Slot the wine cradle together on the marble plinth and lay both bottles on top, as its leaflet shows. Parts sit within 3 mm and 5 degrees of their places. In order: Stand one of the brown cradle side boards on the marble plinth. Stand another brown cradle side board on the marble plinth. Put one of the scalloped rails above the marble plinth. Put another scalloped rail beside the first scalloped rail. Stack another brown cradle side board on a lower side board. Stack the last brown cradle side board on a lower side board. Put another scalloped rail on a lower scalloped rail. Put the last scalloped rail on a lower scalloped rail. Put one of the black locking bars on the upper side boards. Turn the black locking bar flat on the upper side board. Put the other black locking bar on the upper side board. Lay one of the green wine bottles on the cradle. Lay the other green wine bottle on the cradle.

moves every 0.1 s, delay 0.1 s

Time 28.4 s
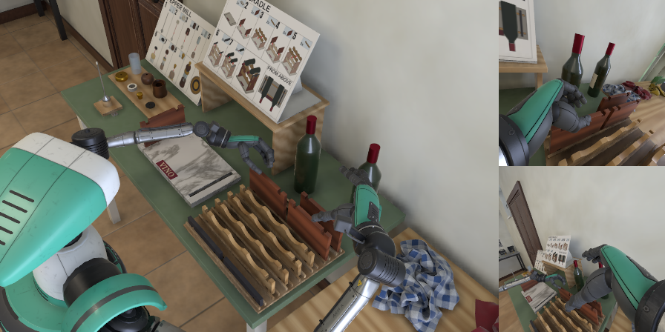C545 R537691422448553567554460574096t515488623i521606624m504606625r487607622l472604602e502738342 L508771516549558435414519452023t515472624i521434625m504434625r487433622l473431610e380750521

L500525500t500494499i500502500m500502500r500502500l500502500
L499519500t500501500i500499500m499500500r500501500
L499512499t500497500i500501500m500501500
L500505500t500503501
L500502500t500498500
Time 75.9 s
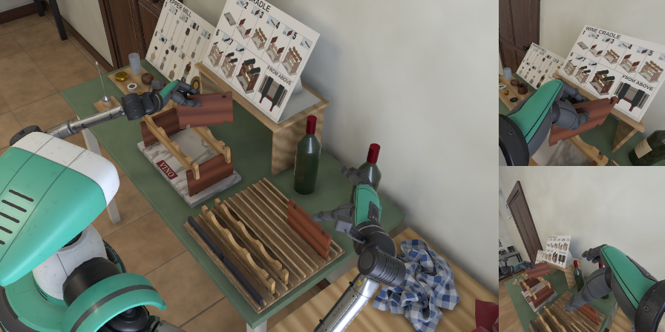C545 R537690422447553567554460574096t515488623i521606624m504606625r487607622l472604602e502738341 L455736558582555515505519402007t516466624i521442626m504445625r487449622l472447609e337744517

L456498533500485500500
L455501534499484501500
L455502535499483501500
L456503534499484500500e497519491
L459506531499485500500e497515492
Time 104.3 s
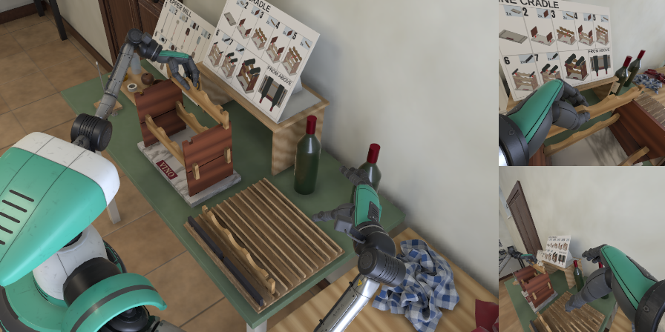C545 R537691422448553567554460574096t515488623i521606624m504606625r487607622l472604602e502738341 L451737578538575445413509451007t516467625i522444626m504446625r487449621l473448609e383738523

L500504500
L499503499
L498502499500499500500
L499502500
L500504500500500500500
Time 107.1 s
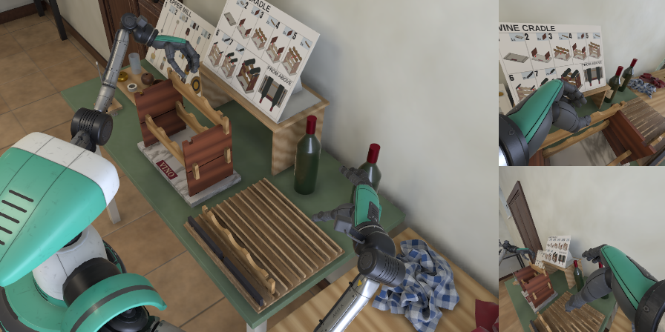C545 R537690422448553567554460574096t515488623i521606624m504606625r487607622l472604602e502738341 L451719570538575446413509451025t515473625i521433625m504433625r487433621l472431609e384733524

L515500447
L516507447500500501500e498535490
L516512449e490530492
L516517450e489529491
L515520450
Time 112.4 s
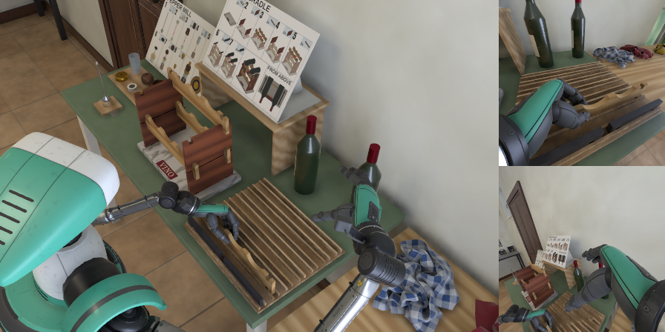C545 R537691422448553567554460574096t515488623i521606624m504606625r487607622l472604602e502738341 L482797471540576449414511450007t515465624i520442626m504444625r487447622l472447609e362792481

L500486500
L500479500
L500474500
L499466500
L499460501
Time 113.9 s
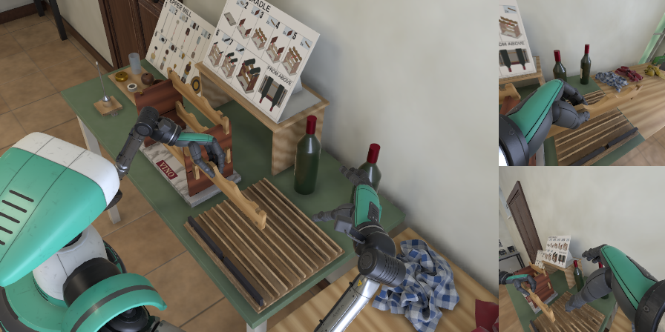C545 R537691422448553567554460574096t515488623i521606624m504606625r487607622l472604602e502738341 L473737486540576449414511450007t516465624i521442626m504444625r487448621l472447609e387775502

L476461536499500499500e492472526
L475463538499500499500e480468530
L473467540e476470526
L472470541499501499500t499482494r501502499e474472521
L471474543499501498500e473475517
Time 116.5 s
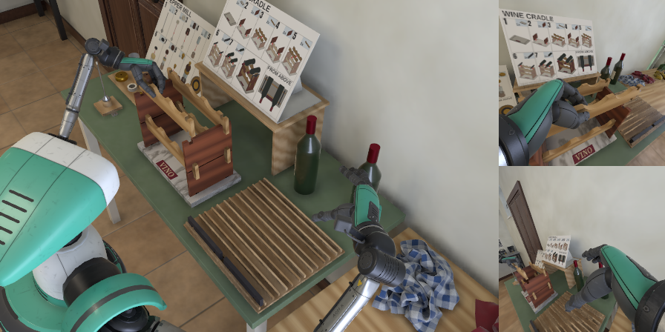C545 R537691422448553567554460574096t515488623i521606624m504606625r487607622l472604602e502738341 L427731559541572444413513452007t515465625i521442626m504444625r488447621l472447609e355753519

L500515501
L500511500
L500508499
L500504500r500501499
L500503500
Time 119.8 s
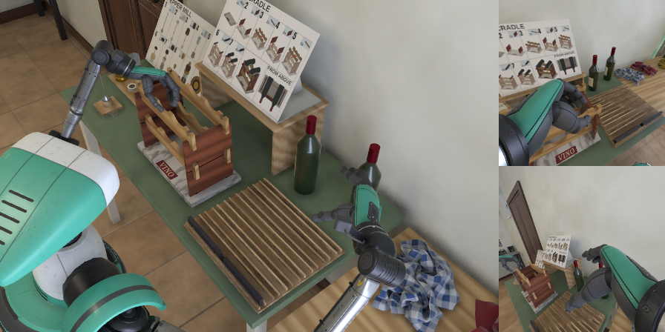C545 R537691422448553567554460574096t515488623i521606624m504606625r487607622l472604602e502738341 L440721528534582453413508451025t515473624i521433625m504433625r488433621l473431609e356752520

L522513451504499504500
L521518453504499504500
L520523455504499503500
L519527457504499503500
L518532459504499503500
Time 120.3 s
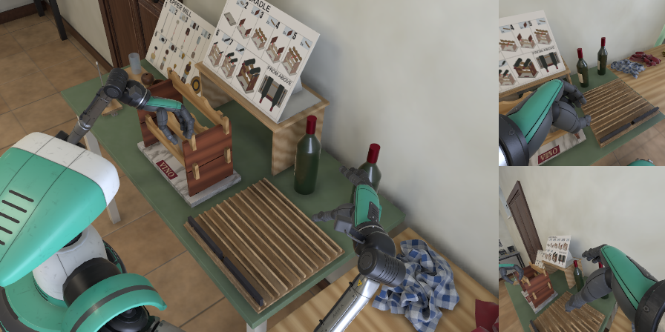C545 R537691422448553567554460574096t515488623i521606624m504606625r487607622l472604602e502738341 L451730504529588461414506450025t515473624i521433625m504433625r488433621l473431609e360753520

L517536462503499503500
L516540466503500503500
L514543470503500503500
L512546474503499502500
L510548477502499502500
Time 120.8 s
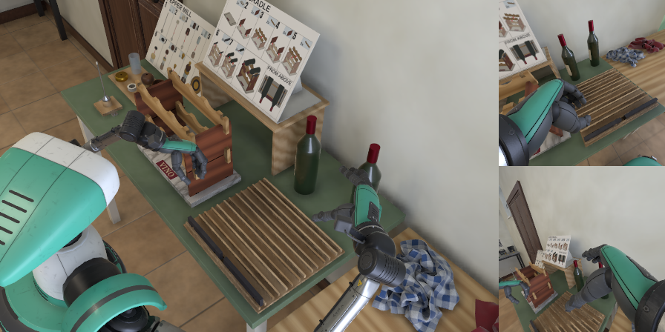C545 R537691422448553567554460574096t515488623i521606624m504606625r487607622l472604602e502738341 L459751485524591467414504450025t515473624i521433625m504433625r488433621l473431609e364759518

L508550481502499501500
L506552485502500501500
L504552489501500501500
L503550493
L502544496
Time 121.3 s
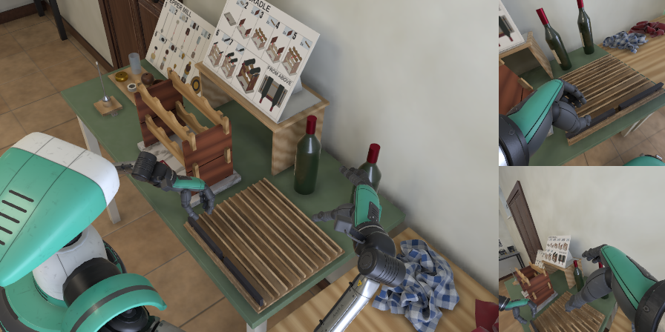C545 R537691422448553567554460574096t515488623i521606624m504606625r487607622l472604602e502738341 L462777477522593470414504449025t515473624i521433625m504433625r488433621l473431609e359768512

L501535498501500500500
L500524499
L499515500
L499507500
hold
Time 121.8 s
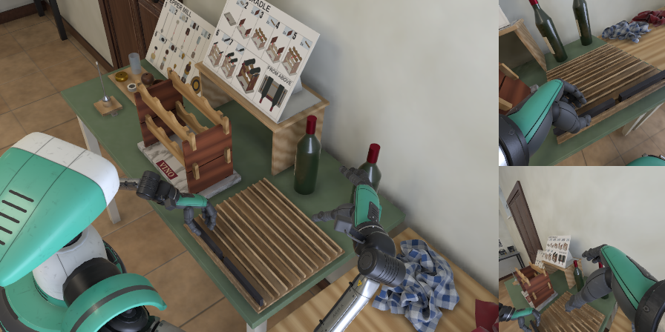C545 R537691422448553567554460574096t515488623i521606624m504606625r487607622l472604602e502738341 L463791476522593470414504449025t515473624i521433625m504433625r488433621l473431609e354772507

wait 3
L501503500t500499500i500499500
L502506500500500499500t500495499i500501500m500502500r500501500l500501500
L501511500t500501500i500500501m499500500
L500513500t500496500i500502500m500501500r500502500l500502500
L500512500t500501501i500501500m500501500
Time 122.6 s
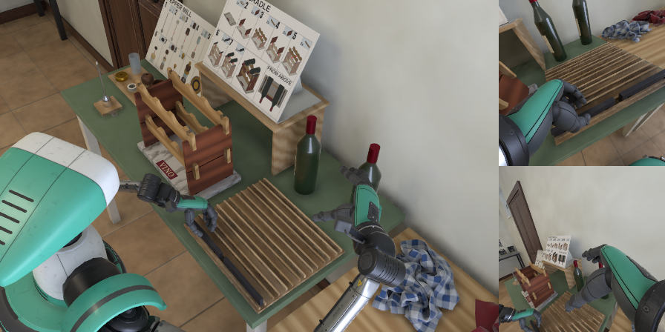C545 R537691422448553567554460574096t515488623i521606624m504606625r487607622l472604602e502738341 L463794476523593470414505449022t515470624i521433625m504434625r488434621l473431609e353773507

L500508500t500499500i500502500
L500504500t500493498i500505499m500503499
Lt500499500i501500500m500501500
Lt500502500i501500500
Lt500502502i500501501m500502501r500502500l500503500
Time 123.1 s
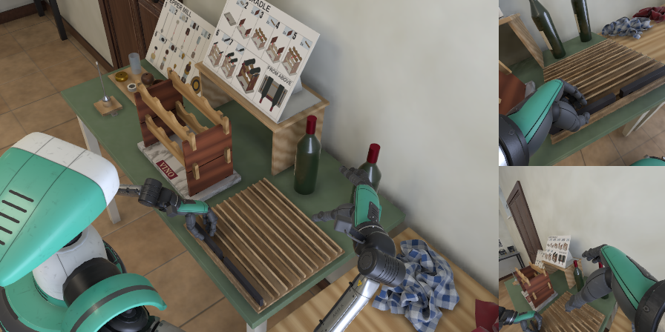C545 R537691422448553567554460574096t515488623i521606624m504606625r487607622l472604602e502738341 L463798476523593470414505449015t515467623i521437625m504436625r488435621l473433609e352773506

Lt500498500i500504500m500505500r500504500l500505500
Lt500496500i500505500m500505500l500505500
Lt500495500i500505500m500506500r500504500l500505500
Li500505500m500505500r500504500l500505500
Lt500501500i499500500m500505500r500504500l500505500
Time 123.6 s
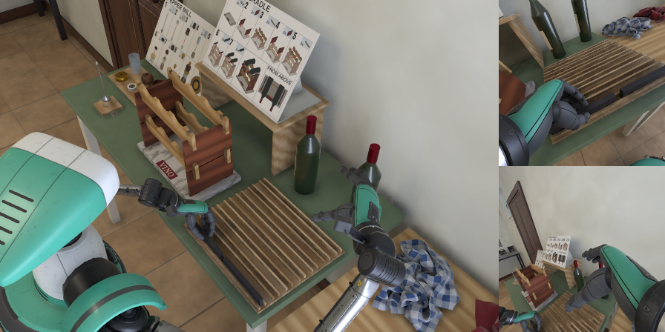C545 R537691422448553567554460574096t515488623i521606624m504606625r487607622l472604602e502738341 L463798476523593470414505449011t515466624i521440626m504441625r488439621l473439609e352773506

Lt500496499i500502499m500501499r500506500l500506500
Lt501489496i499505498m500502498r500506500
Lt501482494i500509497m500503498
Lt501482494i499509497m500504498r500502499
Li500510497m501505498r501503499
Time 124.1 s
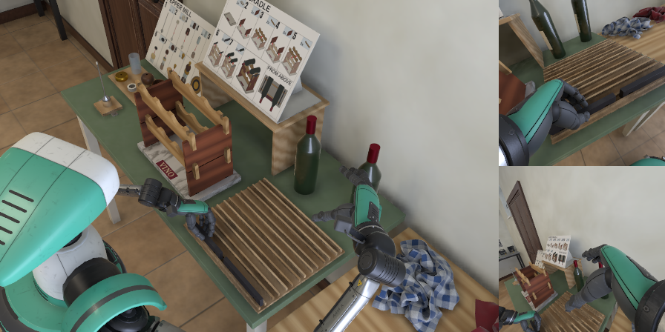C545 R537691422448553567554460574096t515488623i521606624m504606625r487607622l472604602e502738341 L463798476523593470414505449007t516465624i521442625m504443625r487445622l472446609e352773506

hold
hold
L500494500t501484494
L500487499
L500480499
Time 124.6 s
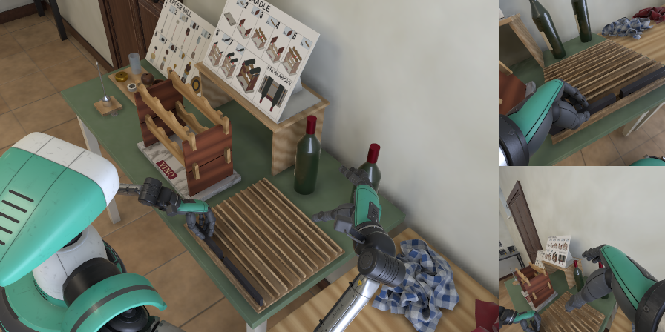C545 R537691422448553567554460574096t515488623i521606624m504606625r487607622l472604602e502738341 L463798476523593470414505449007t516465624i522442626m504443625r488446622l472446609e352773506

L500475500
L501469502
L503464504
L503455508500499500500
L503449511500497500500
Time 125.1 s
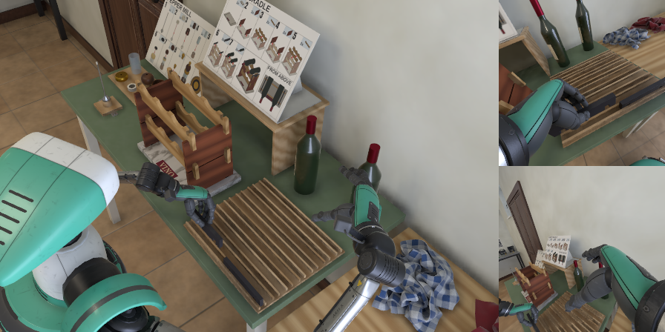C545 R537691422448553567554460574096t515488623i521606624m504606625r487607622l472604602e502738341 L464781477523593470414505449007t516464624i522442626m505444625r488446622l472446609e357771509

L502446515500495500500
L500447518499494500500
L498448522499493500500
L496449525500492500500m500504498r500504498
L495451528500491500500
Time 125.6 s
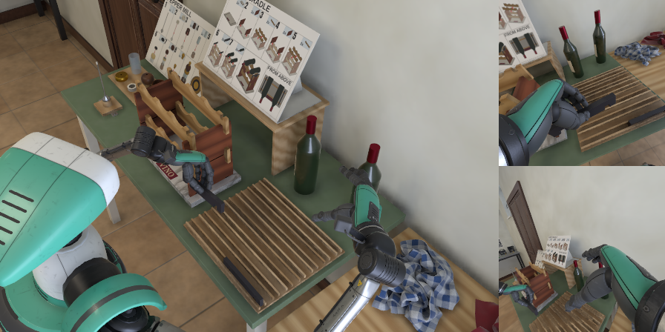C545 R537691422448553567554460574096t515488623i521606624m504606625r487607622l472604602e502738341 L464754487526592473420505440007t516464624i522442626m505444625r488446622l472446609e370764515

L494453530500490500500e512472514
L493455532500488500500e501462517
L491456534500487500500e491453518
L489458536500486500500e485453516
L488460538500486500500e486457511
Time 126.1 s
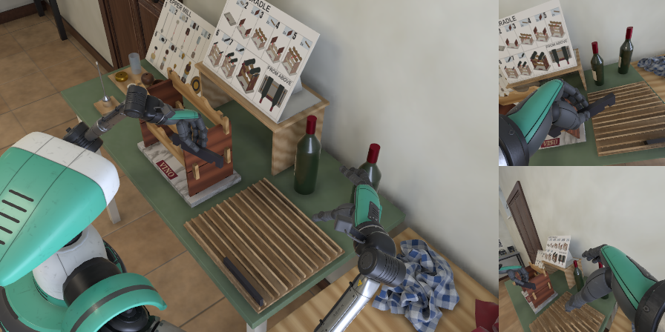C545 R537690422448553567554460574096t515488623i521606624m504606625r487607622l472604602e502738341 L461730504531593479434505425007t516464624i522442626m504444625r487447621l472446609e373747523

L487463540500485500500e488464507
L487464541500484500500e489466504
L485467542500483500500e492471502
L484468543500483500500e491474501
L484473544500483500500t499485495e495478500
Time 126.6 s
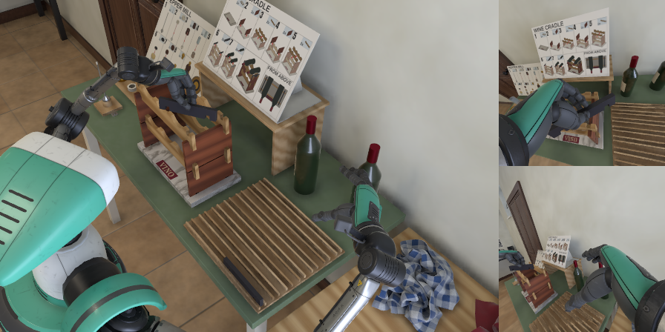C545 R537690422448553567554460574096t515488623i521606624m504606625r487607622l472604602e502738341 L455711526535593488458504409007t516464624i522442626m504444625r487447621l472446609e367727526

L483474546500482500500e498483500
L482477546500481499500e497482499
L482480547500481500500e498484499
Re499498499 L481483547501480500500e500485498
L480489546501480500500
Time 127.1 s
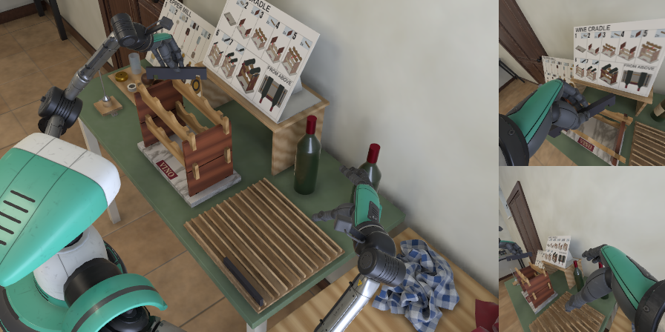C545 R537691422448553567554460574096t515488623i521606624m504606625r487607622l472604602e502738342 L446699551538593500491503400007t516465624i522442626m504444625r487447621l472446609e365717526

L480491545501481500500
L479498545500481501500
L479503545500480500500
L479510545501480500500
L478520542501481501500
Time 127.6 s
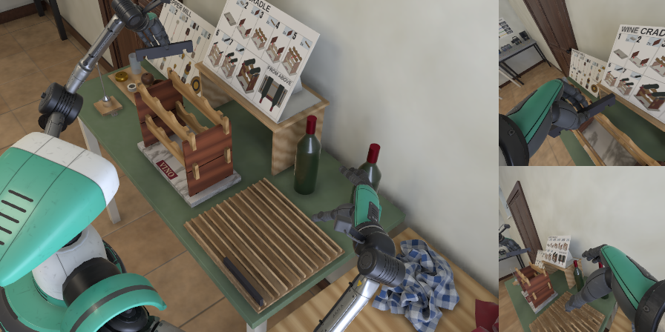C545 R537691422448553567554460574096t515488623i521606624m504606625r487607622l472604602e501738341 L435697576535593512526503403007t516465624i522442626m504444625r487447621l472446609e367713526

L477530536501483501500
L479540527501486500500e481515501
L482544518500490500500i499511496m500503499e477516500
L487541509500494500500
L492534502500497500500
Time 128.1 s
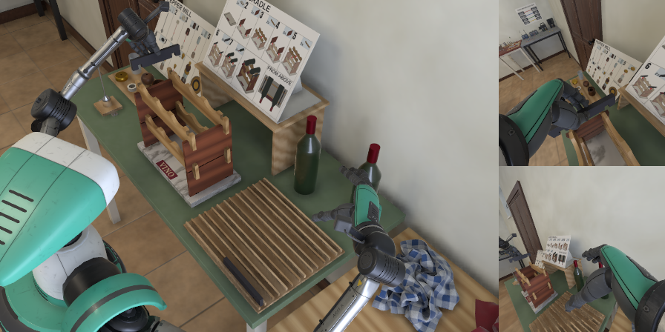C545 R537691422448553567554460574096t515488623i521606624m504606625r487607622l472604602e502738341 L424715591531593521549503413007t516465624i522442626m504444625r487447621l472446609e360719526

L496523499
L498514498t499486495m500507497r500501500l500501500
L499507498t498491497i499503499
Lt498494498i499501499
L500500500
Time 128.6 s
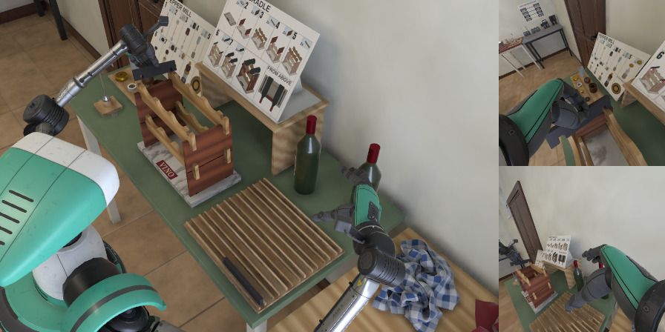C545 R537690422448553567554460574096t515488623i521606624m504606625r487607622l472604602e502738341 L422725591530593522551504414000t516460623i521448624m503442626r488449621l472447609e354723525

hold
Li500502500
hold
hold
L500501500506503502500
L500503500512506503500
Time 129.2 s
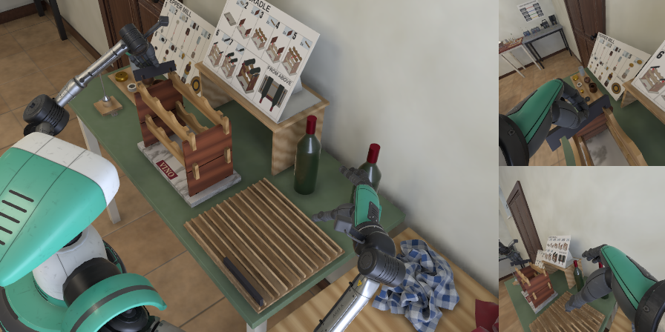C545 R537691422448553567554460574096t515488623i521606624m504606625r487607622l472604602e502738341 L422725591530593521550503414000t516461623i521449624m503443626r488449621l472447609e354723525

L499504499514508504500
L499504499514508504500t497494498l500501500
L499504499515508503500
L499505500515509503500t497497499i500499500m501506497
L499505500514509503500
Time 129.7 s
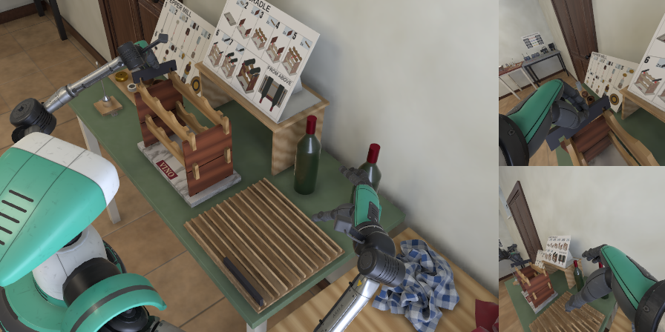C545 R537691422448553567554460574096t515488623i521606624m504606625r487607622l472604602e502738341 L422727592529587540538528412000t516461623i521449624m503443626r488449621l472448609e343725523

L500505499514508504500t502495499m500501500l500499500
L499505499514508504500t502494498i500502499
L499504500512507503500t501500502i500501502m500502502r500500501
Lt500500502m500502501
Li500503500
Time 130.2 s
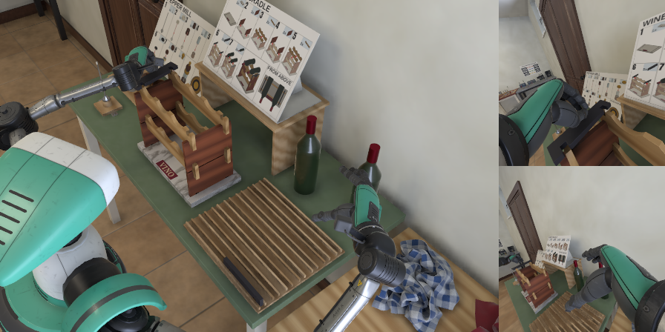C545 R537691422447553567554460574096t515488623i521606624m504606625r487607622l472604602e502738341 L422729592531577556522551417000t514458623i521447625m504448625r488449621l472447609e333725518

L500500500500500500500t501497499m500502500
L499500501499500499500t501498499i500501499m500500499r500499500l500499500
L497499502497499498500
L494498503493498496500t501505500i500494500m500493500r500494500l500494500
L493498504490498494500t500506500i500494500l500494500
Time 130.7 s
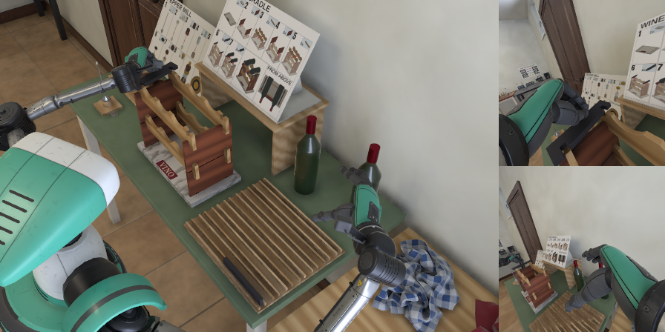C545 R537691422448553567554460574096t515488623i521606624m504606625r487607622l472604602e502738341 L422729593532577555522550417000t514459624i521448625m504449625r488448622l472446609e332724518

L492499506487497492500t500506500m500493500r500494500l500494500
L492500506485496491500t500509500i500492500m500491500r500492500l500493500
L493500505484496490500t500510500i500490500m500490500r500492500l500492500
L492499505484496490500i500492500r500492500l500492500
L492500505484497490500r500495500l500494500
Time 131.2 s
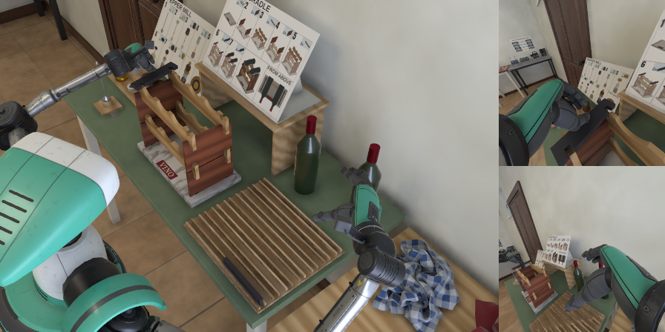C545 R537691422448553567554460574096t515488623i521606624m504606625r487607622l472604602e502738341 L418729595541583538533525409018t515469624i521437625m504437625r488437622l472436609e333724518

L492501505485497490500
L493501505485496490500
L493500505484496490500
L493501505484496490500
L493502504484497490500
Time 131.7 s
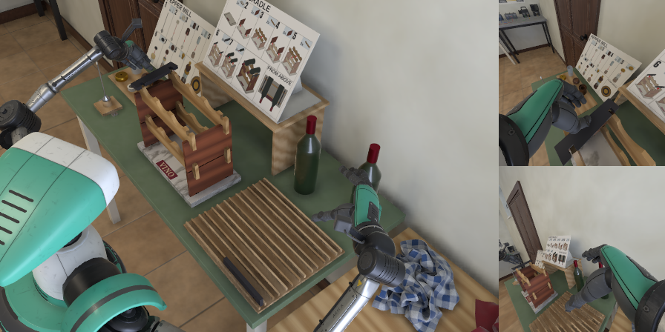C545 R537691422448553567554460574096t515488623i521606624m504606625r487607622l472604602e502738341 L415730597554583517541492409026t515474624i521433625m504433625r488432622l472430609e336724519

L493502504484497491500
L493502505485496491500
L494502504485496490500
L494502504484496490500
L495502504484496490500
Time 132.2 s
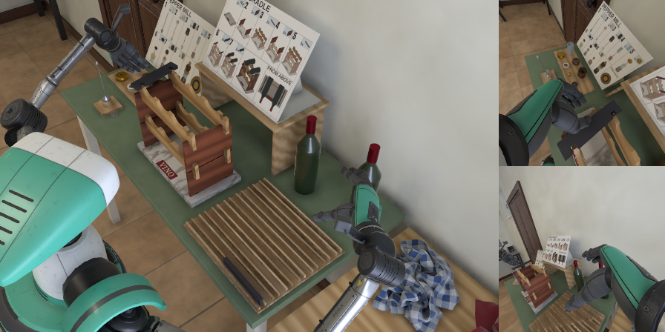C545 R537691422448553567554460574096t515488623i521606624m504606625r487607622l472604602e502738341 L412731599567574498543459419026t515474624i521433625m504433625r488432622l472430609e340724521

L495503504484496490500
L495504504485496490500
L494503504485497491500
L495503503484497491500
L496504503484496490500
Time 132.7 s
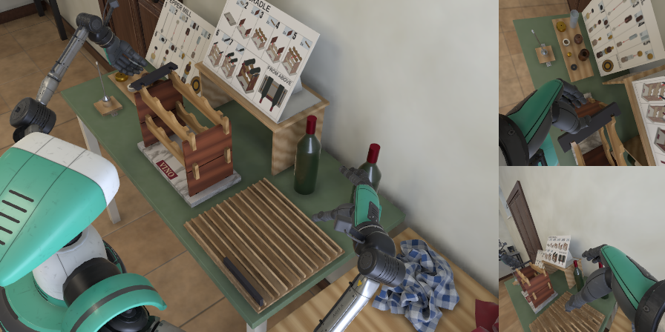C545 R537691422448553567554460574096t515488623i521606624m504606625r487607622l472604602e502738341 L410732600580558484538431438026t515474624i521433625m504433625r488432622l472430609e346724523

L497504503485496490500
L497505502485496491500
L498504502485496491500
L500504501485497491500
L502505500488498492500
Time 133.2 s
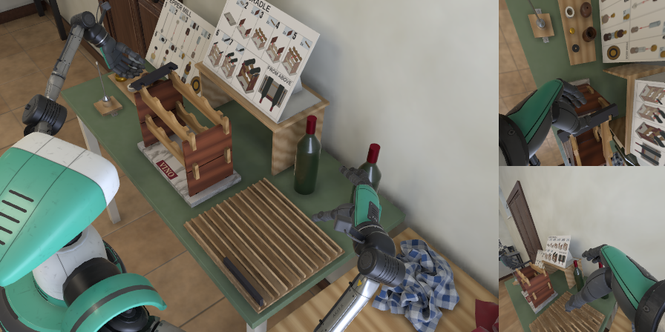C545 R537691422448553567554460574096t515488623i521606624m504606625r487607622l472604602e502738341 L408733601590537476528411464026t515474624i521433625m504433625r488432622l472430609e354722525

L505505499491498494500
L506503499494498497500
L508502498497499499500
L506502498
L503501499500500500500
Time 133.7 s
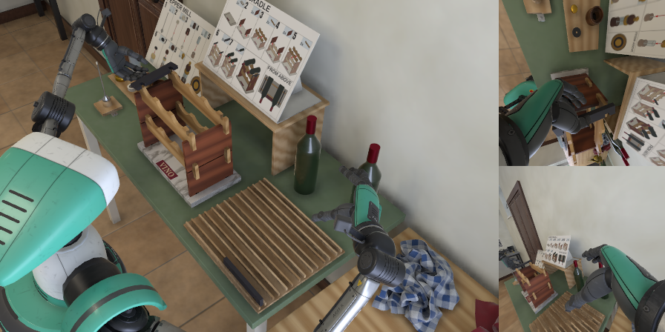C545 R537691422448553567554460574096t515488623i521606624m504606625r487607622l472604602e502738341 L411735601593525474520404479026t515474624i521433625m504433625r488432622l472430609e359721526

hold
hold
hold
L504500499501499500500
L508501498501497501500e488506499
L512503497502497502500
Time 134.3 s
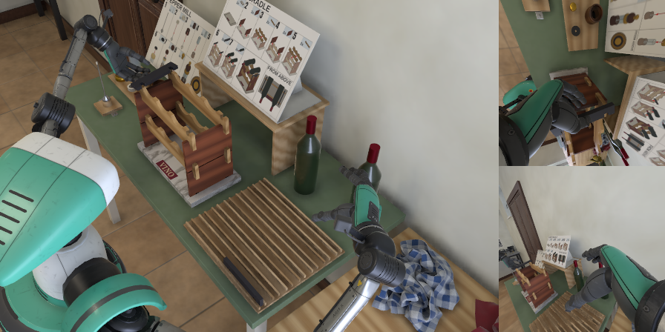C545 R537691422448553567554460574096t515488623i521606624m504606625r487607622l472604602e502738341 L413735601593525475520404479026t515474624i521433625m504433625r488432622l472430609e358723526

L513503497502497502500
L513503497501498501500
L511502498
L510502498
L510502498
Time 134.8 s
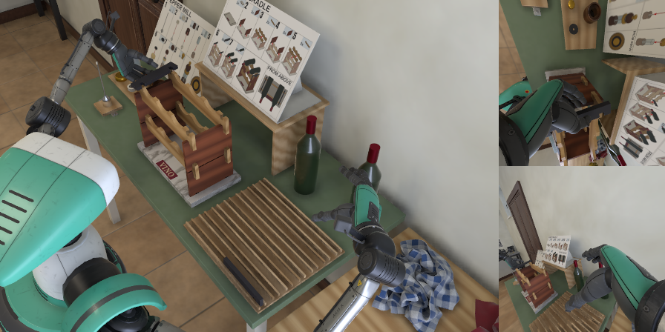C545 R537691422448553567554460574096t515488623i521606624m504606625r487607622l472604602e502738341 L419737599594528480523405477026t515474624i521433625m504433625r488432622l472430609e355725525

L508501498
L506500498
L503500499
hold
hold
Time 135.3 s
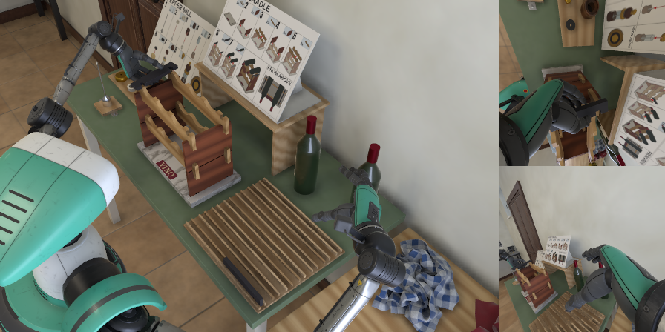C545 R537691422448553567554460574096t515488623i521606624m504606625r487607622l472604602e502738341 L423737598594528480523405477026t515474624i521433625m504433625r488432622l472430609e356726526

Lt500497500i500503500m500503500r500503500l500503500
Lt500495500i500505500m500505500r500505500l500505500
Lt500495500i500505500m500505500r500505500l500505500
Lt500496500i500505500m500505500r500506500l500506500
Lt500496500i500505500m500505500r500506500l500506500
Lt500496500i500505500m500505500r500506500l501506500
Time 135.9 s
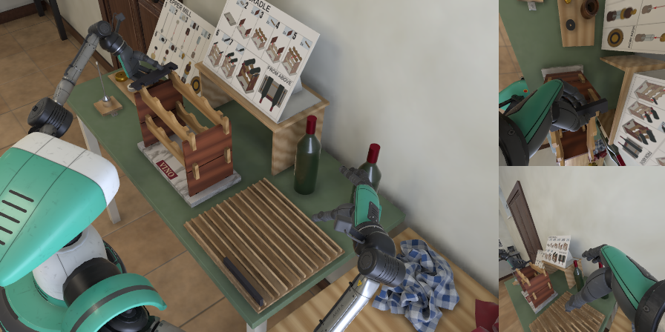C545 R537691422448553567554460574096t515488623i521606624m504606625r487607622l472604602e502738341 L423737598594528480523405477014t515468624i521439626m504439625r488439622l472437609e356726526

Lt500498500i500506500m500505500r500506500l501506500
Lt500501500i500501500m500505500r500506500l500506500
Li500500499m500505500r500505500l500505500
Lt500497499i500503499m500501499r500505500l500505500
Lt501489497i500507498m500501499r500503500
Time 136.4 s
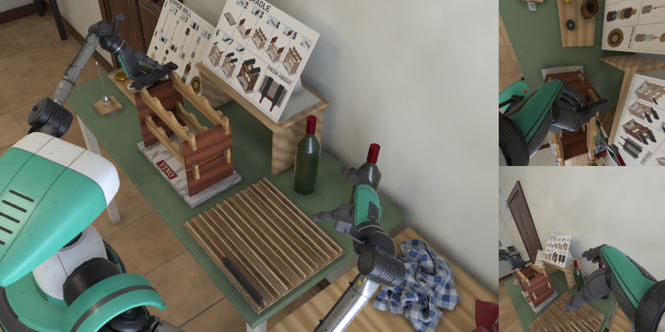C545 R537691422448553567554460574096t515488623i521606624m504606625r487607622l472604602e502738341 L423738598594528480523405477011t515469625i521442625m504446626r487447622l472446609e356726526

Lt501483495i499510497m500502498r500502499
Lt502479493i499511496m500504498r500503499
Lr501503498
Lr501504498
Lt501481494
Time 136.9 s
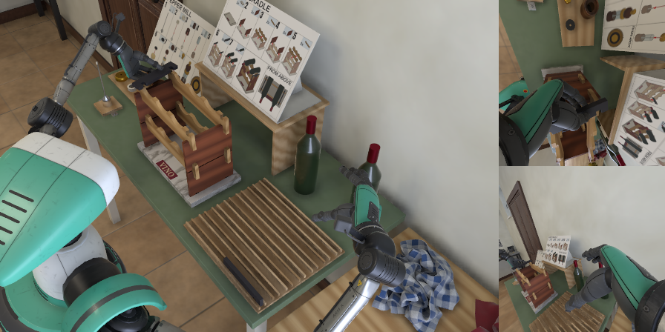C545 R537691422448553567554460574096t515488623i521606624m504606625r487607622l472604602e502738341 L423737598594528480523405477007t515467624i521444625m504446625r487448622l472448610e356726526

hold
L500499500
L500494500
L500488499
L500480499501500501500t500484495i500509497m501502499r501503499
L501475499503500503500t500487496i500508497
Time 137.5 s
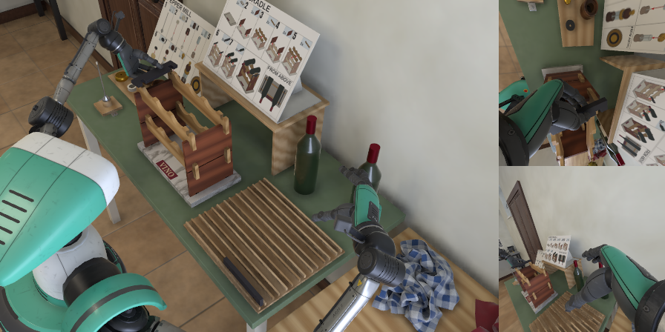C545 R537691422448553567554460574096t515488623i521606624m504606625r487607622l472604602e502738341 L423736598594528480523405477007t515467625i521443626m504446625r487449622l473448609e357725526

L501476499507501507500
L501480499511502510500
L503484499513503511500
L503487498513502512500
L502489498514502513500
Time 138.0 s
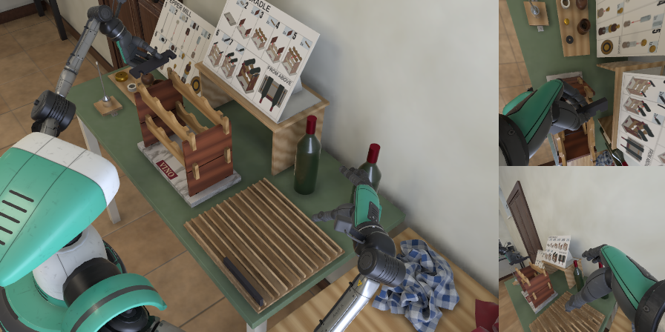C545 R537691422448553567554460574096t515488623i521606624m504606625r487607622l472604602e502738341 L423725598590541482533412466008t515467625i521444625m504445625r488448622l473448609e360720526

L502491498514502513500
L503492498514503513500
L503494498514503513500
L503495498514503513500
L502496498514502513500
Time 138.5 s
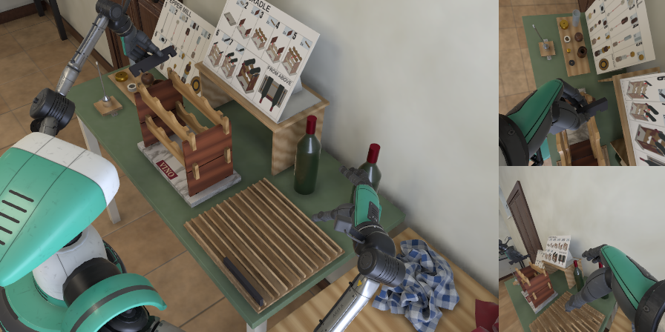C545 R537691422448553567554460574096t515488623i521606624m504606625r487607622l472604602e502738341 L424721598575566493550436441008t515467625i521444625m504445625r488448622l472448609e359718526

L502497498514502513500m500501500
L502497497514503512500
L503498497514503512500
L503499498514502513500
L503501498514502513500
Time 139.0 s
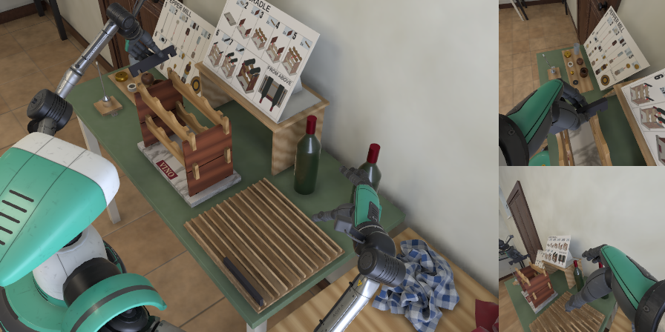C545 R537691422448553567554460574096t515488623i521606624m504606625r487607622l472604602e502738341 L425720597558581509558466426008t515467625i521444625m504445625r488448622l472448609e357719526

L503501497514503513500e493499499
L502502497514503513500
L502503498513502513500
L503506498513502512500
L503507498513502511500
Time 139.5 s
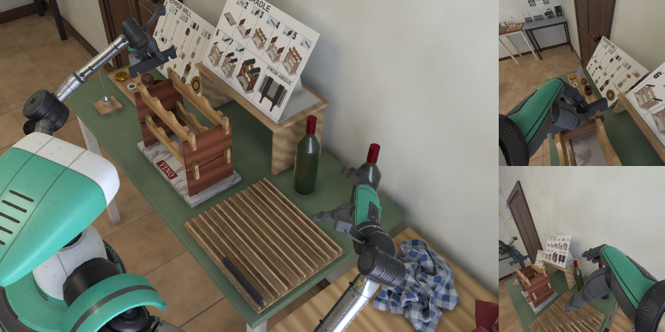C545 R537691422448553567554460574096t515488623i521606624m504606625r487607622l472604602e502738341 L425722597539588528558501419008t515467625i521444625m504445625r488448622l472448609e355720525

L502508498511502510500
L501510498508502508500
L501510499505501504500
L500510500
L500507500
